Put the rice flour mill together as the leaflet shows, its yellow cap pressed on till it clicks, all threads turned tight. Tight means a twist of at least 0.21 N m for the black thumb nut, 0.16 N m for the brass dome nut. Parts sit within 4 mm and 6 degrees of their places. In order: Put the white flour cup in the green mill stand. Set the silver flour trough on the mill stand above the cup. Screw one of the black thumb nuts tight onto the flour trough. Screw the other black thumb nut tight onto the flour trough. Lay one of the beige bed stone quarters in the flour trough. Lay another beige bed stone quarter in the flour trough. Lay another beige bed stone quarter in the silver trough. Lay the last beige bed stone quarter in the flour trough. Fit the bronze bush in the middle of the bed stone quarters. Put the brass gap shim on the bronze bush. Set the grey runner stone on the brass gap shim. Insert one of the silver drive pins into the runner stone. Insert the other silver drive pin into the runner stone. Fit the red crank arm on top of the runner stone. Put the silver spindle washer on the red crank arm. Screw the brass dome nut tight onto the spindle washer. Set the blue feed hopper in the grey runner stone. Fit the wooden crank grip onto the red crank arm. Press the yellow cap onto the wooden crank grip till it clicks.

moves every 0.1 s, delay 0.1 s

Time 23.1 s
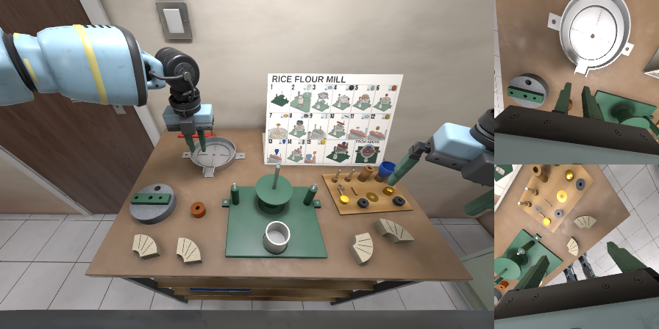C547 R584572298501600500586499449110e640528245 L460589349500600499599500513021e409518294 E500547

L476506525500473501500
L483513517500484500500
L489519512
L495518506
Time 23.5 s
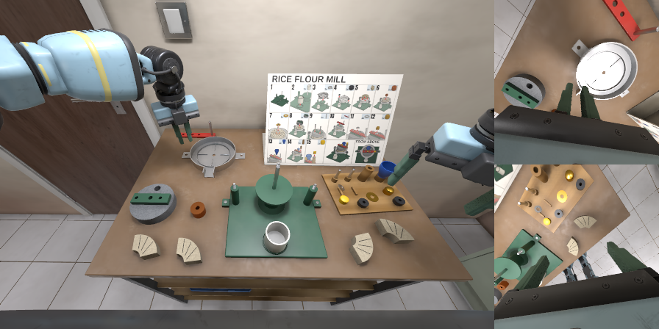C547 R584572298501600500586499449110e640528245 L449592360500600499587501549016e410522296 E500547

L499511502
hold
L500501500
hold
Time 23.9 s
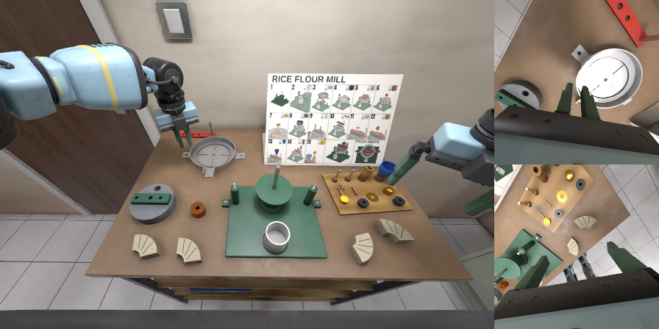C547 R584572298501600500586499449110e640528245 L447597362500600499587500549016e411526297 E500547

hold
hold
L501508501
L501516501501500501500
L501524501e504508503
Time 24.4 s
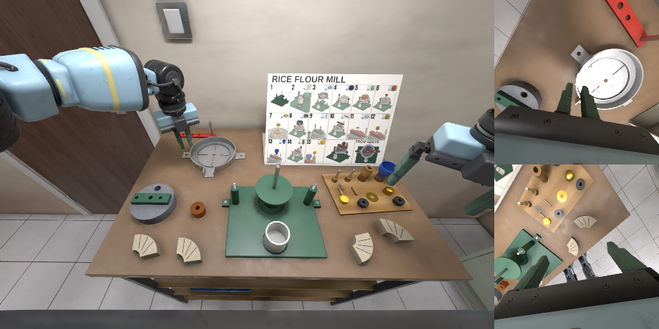C547 R584572298501600500586499449110e640528245 L447599362500600499587501549016e411526297 E500547

L501526502
L500528501
L499527500
L500523500
